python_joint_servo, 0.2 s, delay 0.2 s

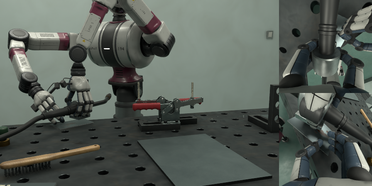R joints 105 33 53 100 -7 -18 -42, 540 14 26, 5 83 -56, 81 29 50, 13, tips 0 -16 145, 23 14 147, 0 15 147, -23 15 147. L joints 147 -11 23 112 -28 -24 136, 495 74 50, 11 3 -99, -5 -100 -4, 47, tips 0 36 144, 23 -10 148, 0 -29 147, -23 -27 147. Torso joints 182. Camera 1428 969 354, -83 -53 -18, -54 84 -1
right.servo_j([1.833, 0.570, 0.929, 1.742, -0.117, -0.308, -0.735])
right.gripper.move(0.013)
right.move_thumb(0.000, -0.016, 0.145)
right.move_index(0.023, 0.014, 0.147)
right.move_middle(0.000, 0.015, 0.147)
right.move_ring(-0.023, 0.015, 0.147)
left.servo_j([2.572, -0.188, 0.395, 1.949, -0.491, -0.426, 2.381])
left.gripper.move(0.047)
left.move_thumb(0.000, 0.036, 0.144)
left.move_index(0.023, -0.010, 0.148)
left.move_middle(0.000, -0.029, 0.147)
left.move_ring(-0.023, -0.027, 0.147)
torso.move(0.182)

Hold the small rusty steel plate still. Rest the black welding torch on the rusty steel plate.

right.servo_j([1.824, 0.568, 0.927, 1.739, -0.120, -0.303, -0.739])
right.gripper.move(0.021)
right.move_thumb(0.000, -0.025, 0.147)
right.move_index(0.023, 0.015, 0.147)
left.servo_j([2.523, -0.213, 0.369, 1.926, -0.509, -0.394, 2.397])
left.gripper.move(0.033)
left.move_thumb(0.000, 0.006, 0.135)
left.move_index(0.023, 0.011, 0.138)
left.move_middle(0.000, -0.009, 0.141)
left.move_ring(-0.023, -0.008, 0.141)
